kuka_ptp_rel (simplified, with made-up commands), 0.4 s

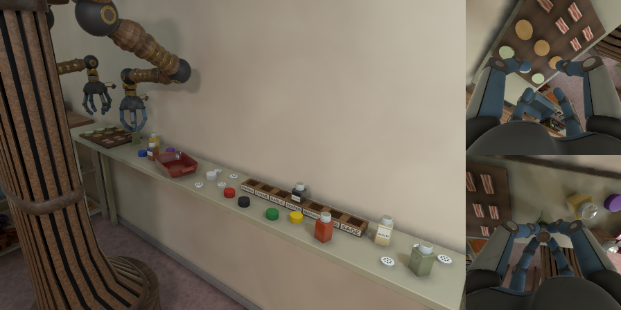R joints -5 61 -95 87 61 -84 -138, 475 248 987, 0 0 -100, -60 -80 0, 27, tips 0 -23 179, 24 0 179, 0 23 179, -23 0 178. L joints -75 -55 81 116 55 -97 101, 441 560 1035, 0 0 -100, 0 -100 0, 75, tips 0 47 179, 47 0 179, 0 -47 179, -47 0 179. Torso joints 573. Base. Camera -476 -1263 1531, 71 59 -39, 64 -77 1

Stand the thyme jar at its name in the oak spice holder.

R: PTP_REL {A1 10.84, A2 0.88, A3 2.38, A4 14.70, A5 0.85, A6 -8.99, A7 20.42}
R: GRIP(12.1)
R: SET_thumb({thumb_x 0.0, thumb_y 3.2, thumb_z -1.4})
R: SET_index({index_x -4.8, index_y 0.0, index_z -3.8})
R: SET_middle({middle_x -0.1, middle_y -5.1, middle_z -3.3})
R: SET_ring({ring_x 5.1, ring_y 0.9, ring_z -3.2})
L: PTP_REL {A1 -0.04, A2 -0.02, A3 0.06, A4 0.07, A5 0.03, A6 -0.08, A7 0.07}
